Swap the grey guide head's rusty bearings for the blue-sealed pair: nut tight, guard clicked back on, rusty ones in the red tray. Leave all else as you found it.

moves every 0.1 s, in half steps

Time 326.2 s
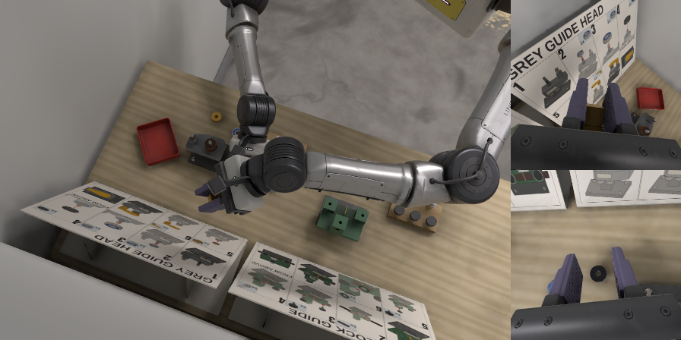C572 R494798339484559421402500520039e493772457 L476733310420556479475500597022e594722319

R455424539512520495500
R443436553514522495500
R434454562514522497500
R432470564512520497500
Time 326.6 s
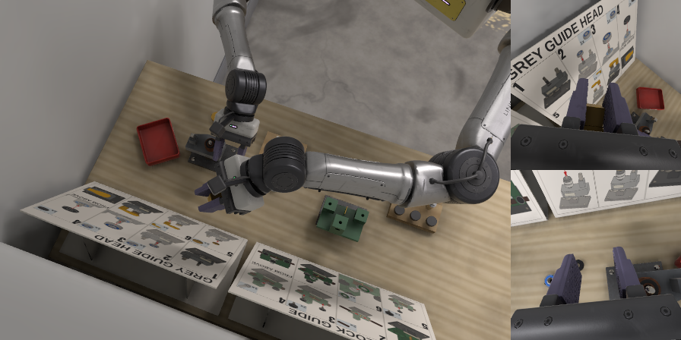C572 R482783350474566430406500535042e485765463 L476733310420556479475500597022e594722319

R438498556510518497500
R451522543510516497500
R474534524506512496500
R494532508
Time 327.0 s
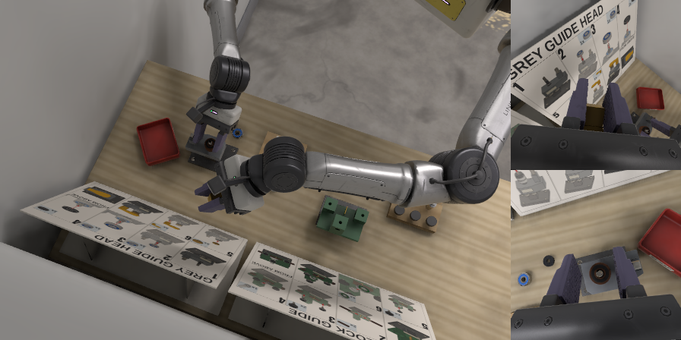C572 R472786359468572438411500546042e483763469 L476733310420556479475500597022e594722319

R500532500
R500530500
R500520500
hold
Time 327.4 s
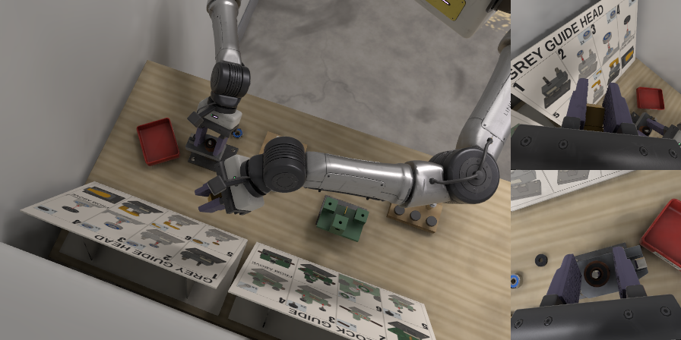C572 R472792359468572438411500546042e485766469 L476733310420556479475500597022e594722319

hold
R500500500502500500460
R500500500502500500460
R500498500500500500460
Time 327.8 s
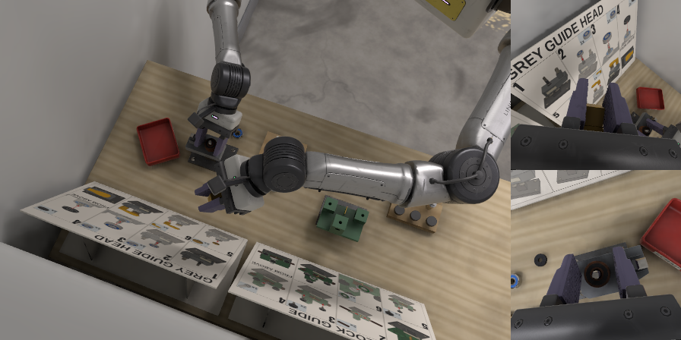C572 R472792359468572439411500546042e485766469 L476733310420556479475500597022e594722319

hold
hold
R500500500500500500464
hold
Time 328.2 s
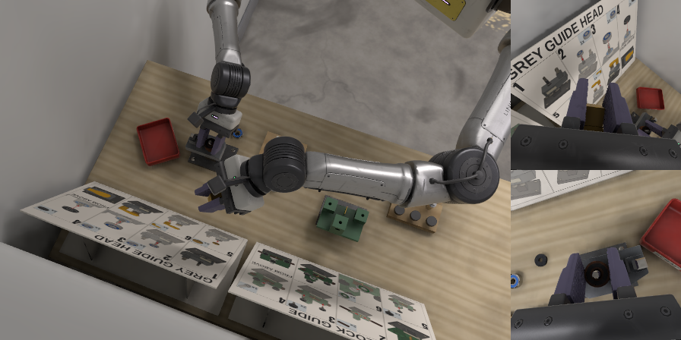C572 R472792359468572438411500546029e484766469 L476733310420556479475500597022e594722319

hold
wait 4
R500482500
R500464500
R500454500
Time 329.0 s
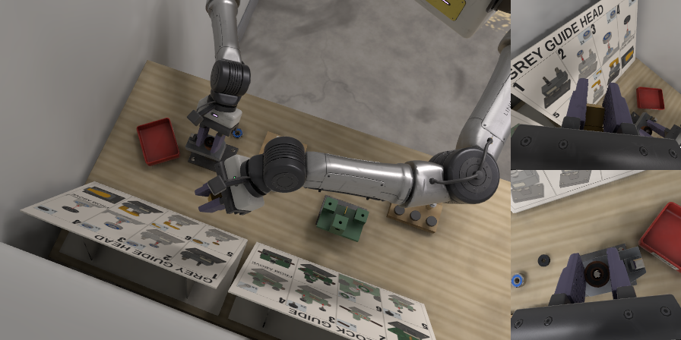C572 R472789359468572438411500546029e484764469 L476733310420556479475500597022e594722319

R496456502e484478497
R480458505500504500500e484476501
R457466509500510500500e486478503
R433490516500512500500
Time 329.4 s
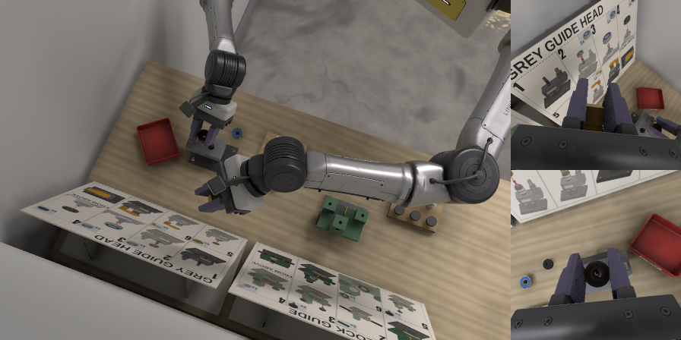C572 R467779360466572440413500549029e480760469 L476733310420556479475500597022e594722319

R417514521500510500500
R408526522500510500500
R410528522500512500500
R413534521500512502500
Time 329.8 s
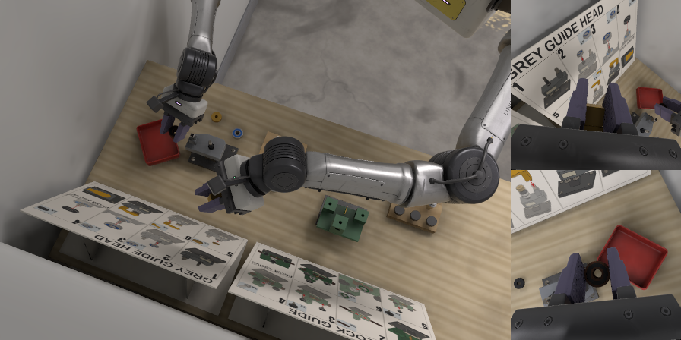C572 R448784365461572443417500556029e479758472 L476733310420556479475500597022e594722319

R421544521500512502500
R443558516500512500500
R467564510500510500500
R488544503500506500500
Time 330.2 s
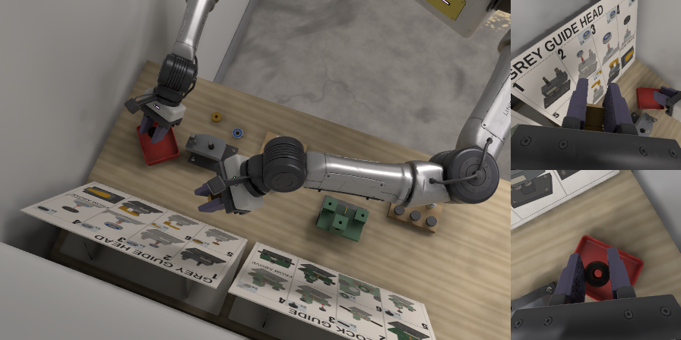C572 R435795368456572446422500563029e480760471 L476733310420556479475500597022e594722319

hold
hold
hold
R500518500
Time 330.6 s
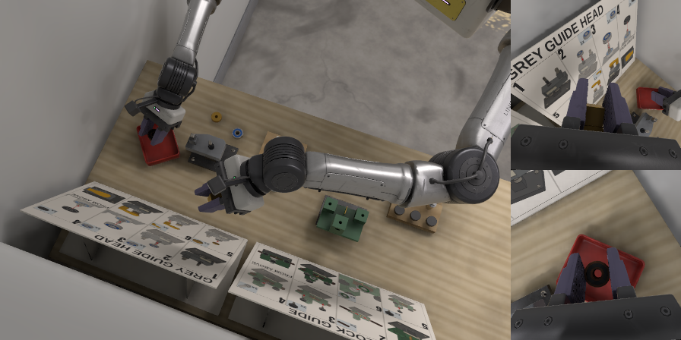C572 R435797368456572446423500563029e481761471 L476733310420556479475500597022e594722319

R500534500
R502536500
R500530500
R500528500
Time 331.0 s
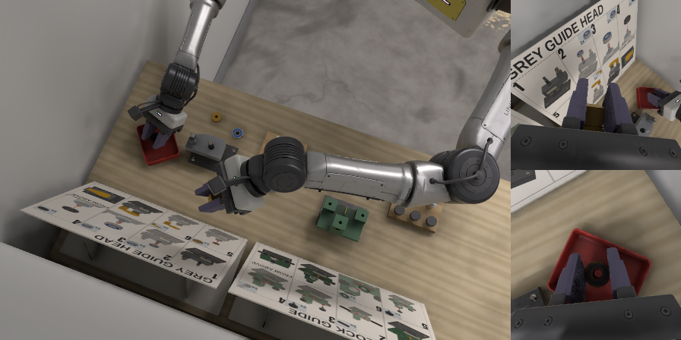C572 R435804368456572447423500563029e483763470 L476733310420556479475500597022e594722319

R500524498500500500513
R500516500
hold
hold
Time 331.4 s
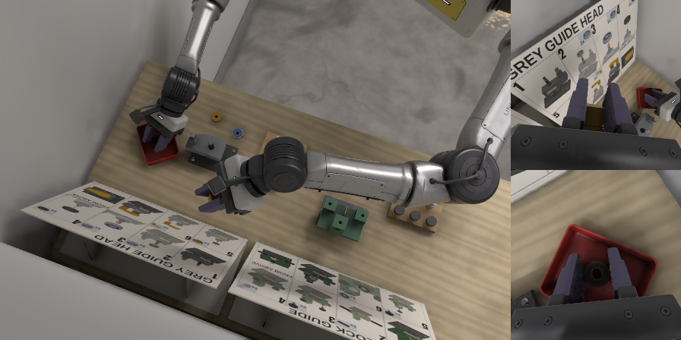C572 R435808368456572446423500563035e484764469 L476733310420556479475500597022e594722319

hold
hold
hold
hold
R500476500
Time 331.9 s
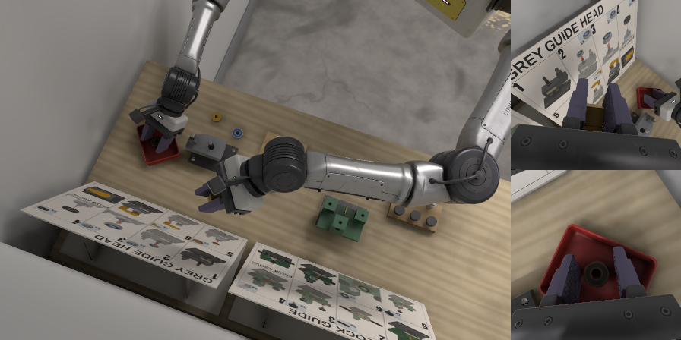C572 R435808368456572447423500564042e484764469 L476733310420556479475500597022e594722319

R502450500498498500500
R506426498496490502500
R516416499496482502500
R536414502494476502500e474464536
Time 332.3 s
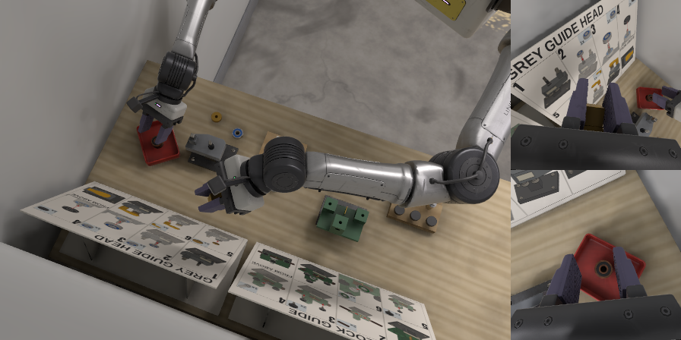C572 R438791368460570441417501556042e480760473 L476733310420556479475500597022e594722319

R560420504494472502500
R582442507494472504500
R596464510492472503500
R606484511492474501500
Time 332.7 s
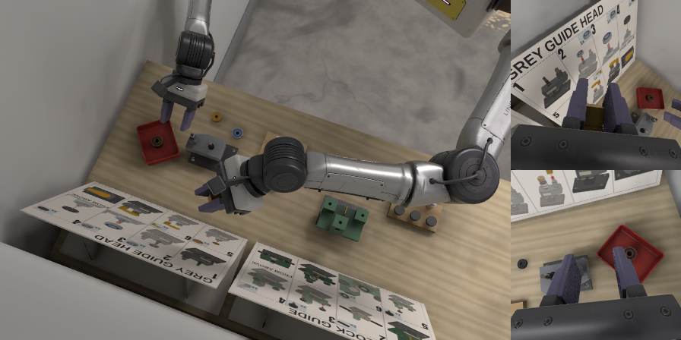C572 R456780370472566430408501538042e477756482 L476733310420556479475500597022e594722319

R608494511494476502500
R608506511494476502500
R606518511494474502500
R596540510494472502500e514520525
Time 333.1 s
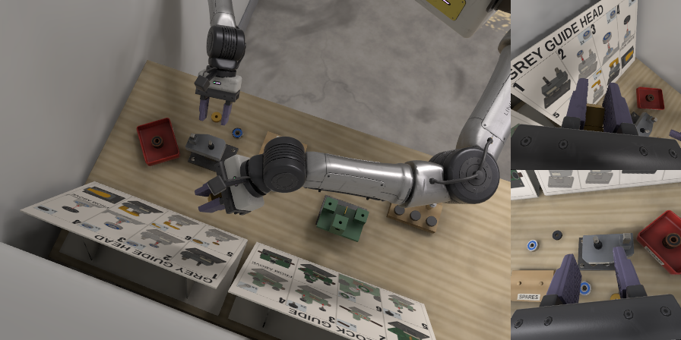C572 R478782373484562423402500520042e480760489 L476733310420556479475500597022e594722319

R582560509492472501500e517522523
R554574505492474501500e517522519
R532574502494478502500e513516511
R512548501
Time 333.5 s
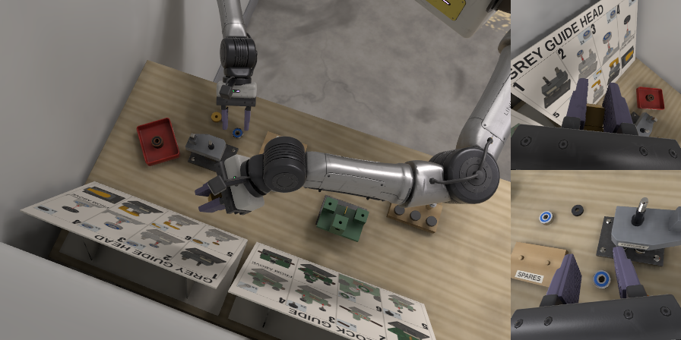C572 R489797374497558419400500503042e483764493 L476733310420556479475500597022e594722319

hold
hold
hold
R500500500
R500504500
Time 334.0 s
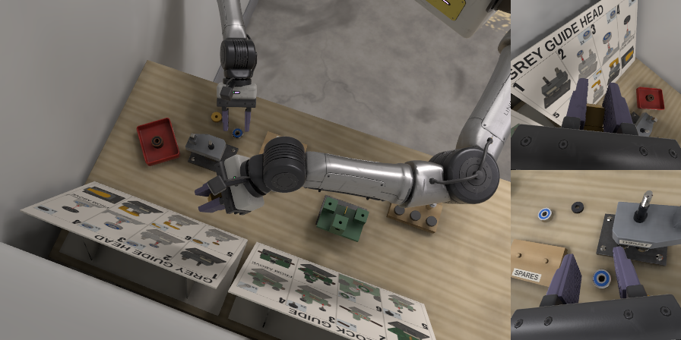C572 R489797374497558419400500503042e484765493 L476733310420556479475500597022e594722319

R500520502
R502536502
R502538502
R500532502
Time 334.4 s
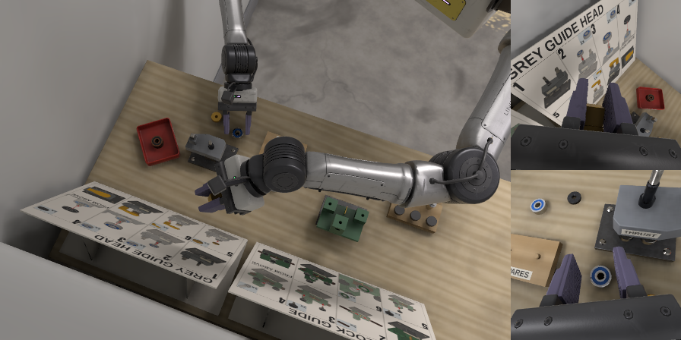C572 R489804374497558419400500503042e485767493 L476733310420556479475500597022e594722319

R500528502
R500524500
R500514500
hold
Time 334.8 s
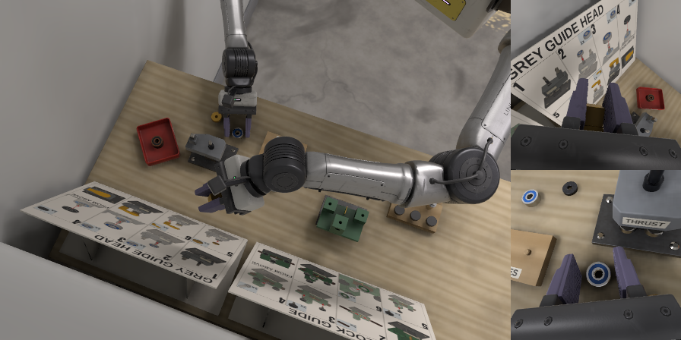C572 R489808374497558419400500503042e487769493 L476733310420556479475500597022e594722319

R500500500
R500500500500498500460
R500500500500498500460
R500500500500500500460
R500500500500500500460
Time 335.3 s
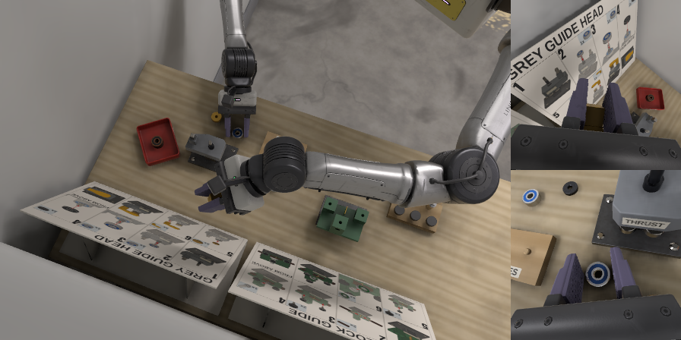C572 R489808374498558419400500502036e487769493 L476733310420556479475500597022e594722319

hold
hold
R500494500
R500482500
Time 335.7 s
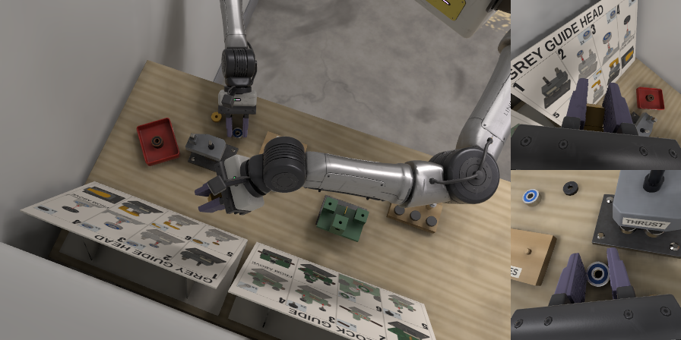C572 R489808374498558419400500502029e486768493 L476733310420556479475500597022e594722319

R500472500
R498468500
R500476500
R500488500
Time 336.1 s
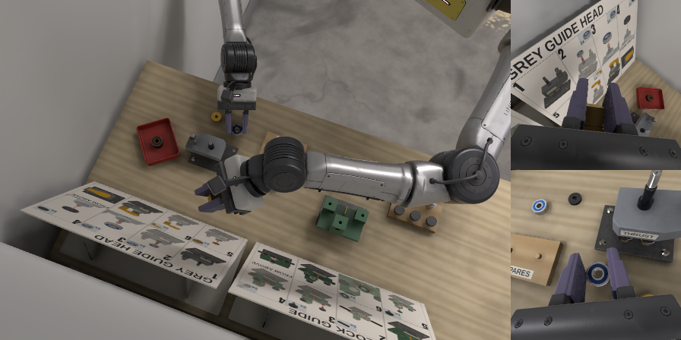C572 R489802375498558418400500502029e485767493 L476733310420556479475500597022e594722319

hold
hold
hold
R494468494500508500500e494494496
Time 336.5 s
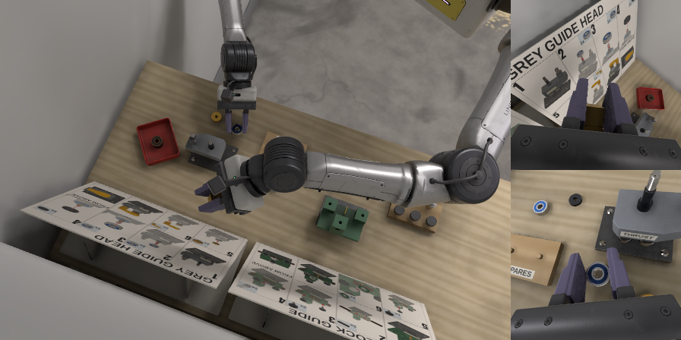C572 R489801375497558419400500503029e485767493 L476733310420556479475500597022e594722319

R485434487500516500500
R470420474500520500500
R456420461500522500500
R449426451500522500500
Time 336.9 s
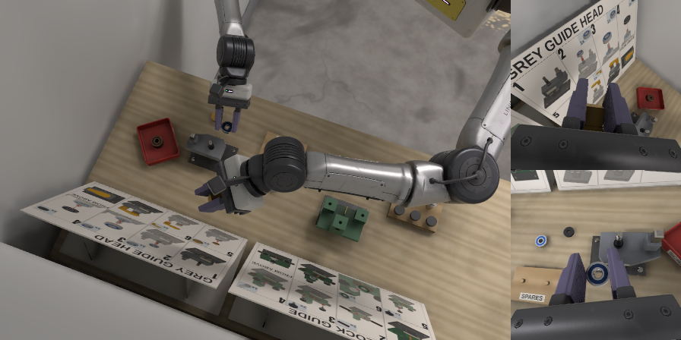C572 R481784368485558420402500518029e483765488 L476733310420556479475500597022e594722319

R445438448500522500500e488486439
R454470459500522500500e497494450
R466500472500520500500
R483518485500512500500
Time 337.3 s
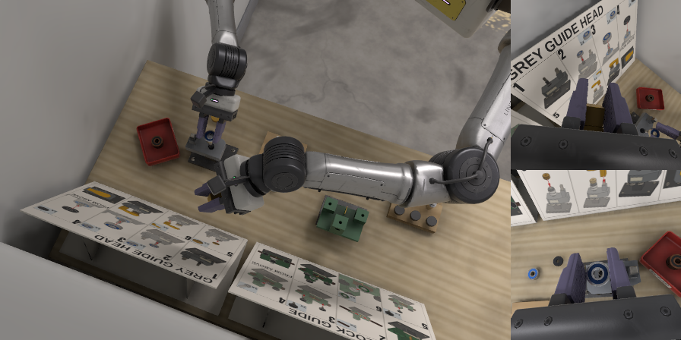C572 R473780360474558423405500532029e482764477 L476733310420556479475500597022e594722319

R494522496
R500518500
R500516502
R500516500
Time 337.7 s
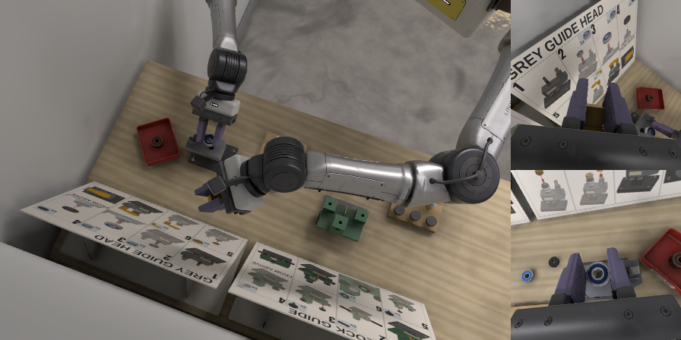C572 R472783360473558423406500533029e484766476 L476733310420556479475500597022e594722319

R500518500
R502522500
R500526500
R500528500
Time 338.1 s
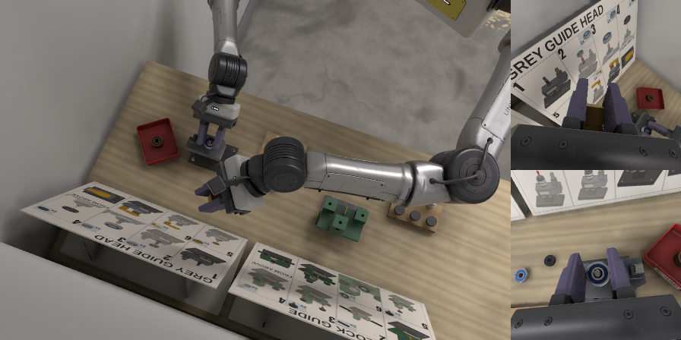C572 R472788360473558423406500533029e485768476 L476733310420556479475500597022e594722319

R500530502
R500518502
hold
hold
R500502502500502500513
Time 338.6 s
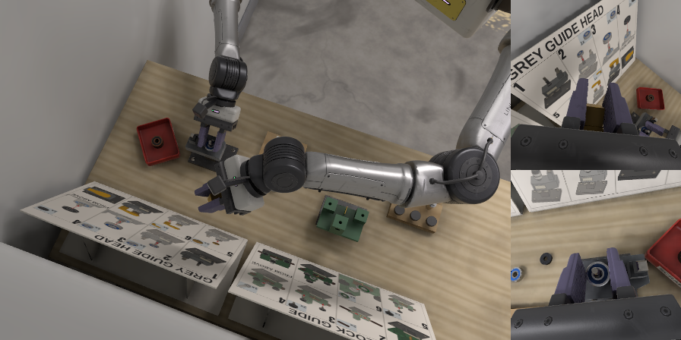C572 R472791360473558423406500533029e487769477 L476733310420556479475500597022e594722319

hold
hold
hold
hold
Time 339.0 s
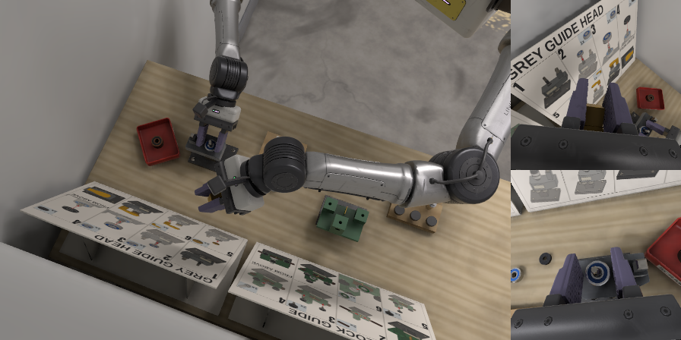C572 R472792360473558423406500534041e487770477 L476733310420556479475500597022e594722319

hold
R502484498500498500500
R504458496500496500500
R521442487502492500500
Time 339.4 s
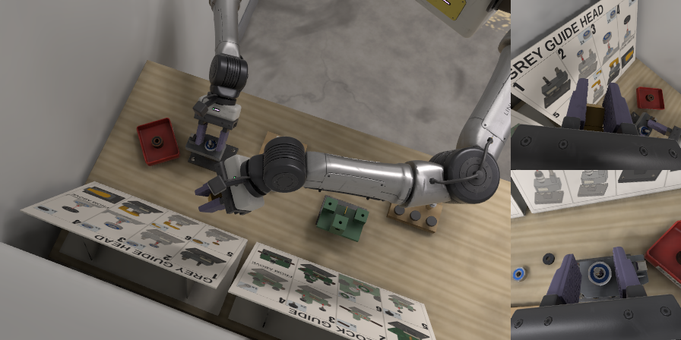C572 R473788360474558423405500532042e486768477 L476733310420556479475500597022e594722319

R552442471504488500500e484478467
R579460457504486498500
R591482450504486498500
R597498448504486498500
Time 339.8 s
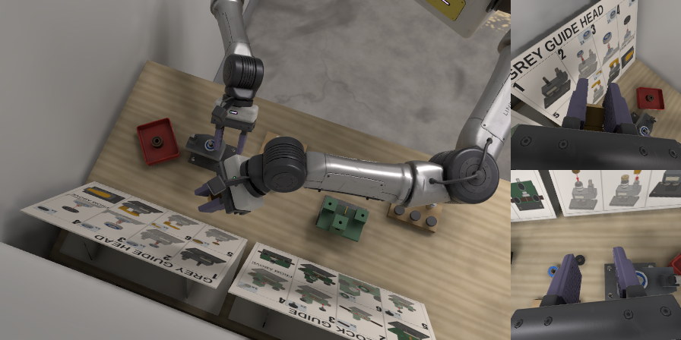C572 R488779352481560423403500523042e485766467 L476733310420556479475500597022e594722319

R597508448504484500500
R591526452504484500500
R581550457504484498500
R564570468504484498500e528518472
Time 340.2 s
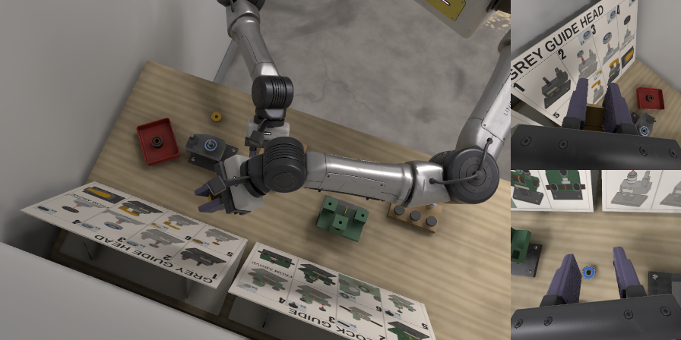C572 R507785341491563423401499512042e493770455 L476733310420556479475500597022e594722319

R537580482502484498500
R514564493502490500500
R506532500502496500500
R502508500
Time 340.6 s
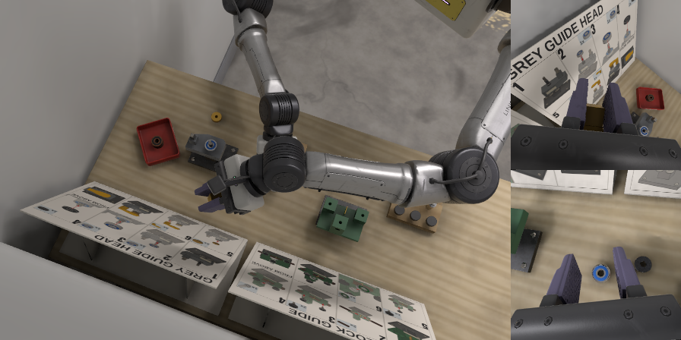C572 R513797339497564424400500504042e496773453 L476733310420556479475500597022e594722319

hold
hold
hold
R500518498
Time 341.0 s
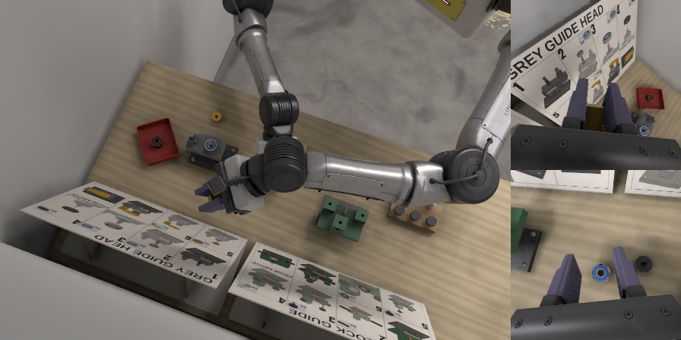C572 R513798338497564424400500504042e496773453 L476733310420556479475500597022e594722319

R500536496
R502540498
R500532498
R500528500
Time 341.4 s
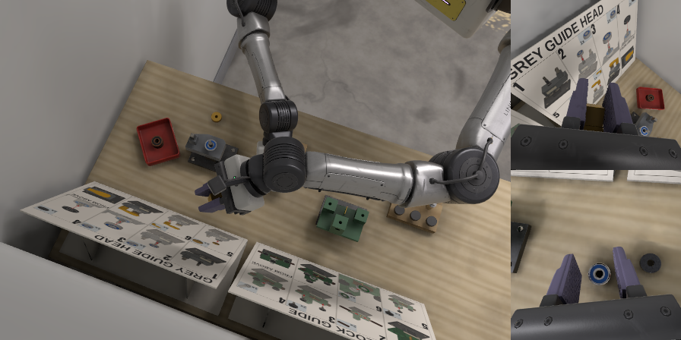C572 R513806338497564424400500504042e498775453 L476733310420556479475500597022e594722319

R500524500
R500516500
hold
hold
R500498500500500500460
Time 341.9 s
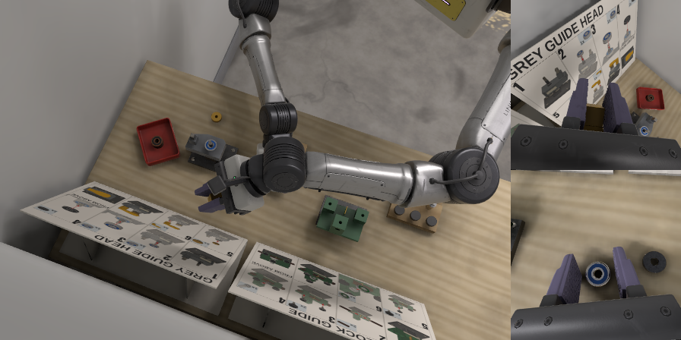C572 R513809338497564424400500504042e500777454 L476733310420556479475500597022e594722319

R502498500500500500460
R500500500500500500460
R500500500500500500464
hold
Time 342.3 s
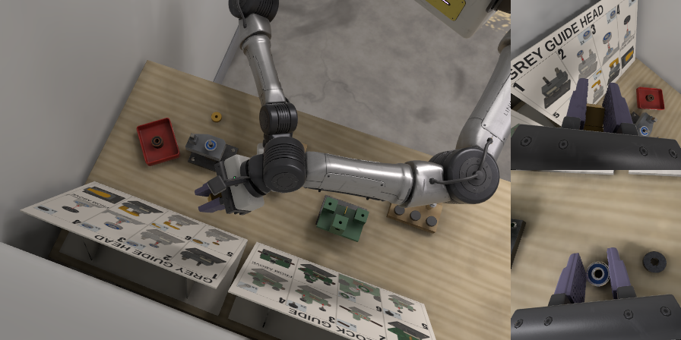C572 R513808338497564424400500504029e500777454 L476733310420556479475500597022e594722319

hold
R500498500
R500488500
R500476500
R498470500
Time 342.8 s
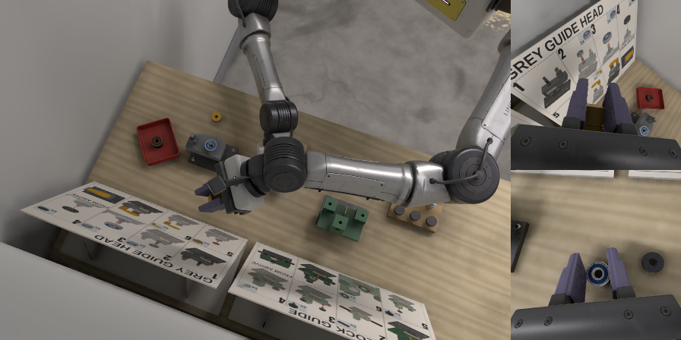C572 R513806338497564424400500504029e499776454 L476733310420556479475500597022e594722319

R498472500
R500482500
hold
hold
hold
